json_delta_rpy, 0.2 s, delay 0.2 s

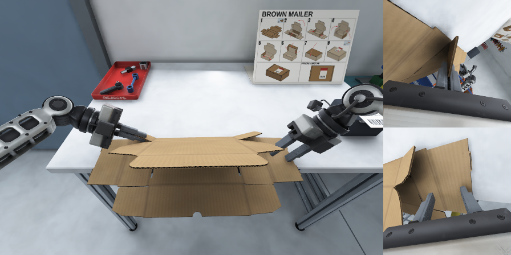R 403 -253 831, 0 47 -88, 2 -88 -47, 55. L 450 146 850, 1 -88 -47, 60 -37 71, 2. Base. Head 0 45. Camera 120 0 1220, 70 0 -71, 0 -100 0

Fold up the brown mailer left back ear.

{"right": {"grip": 0.51}, "left": {"position": {"x": 8.6, "y": 1.2, "z": 3.0}, "rotation": {"roll": -2.2, "pitch": 11.9, "yaw": 4.7}, "grip": 0.00}}
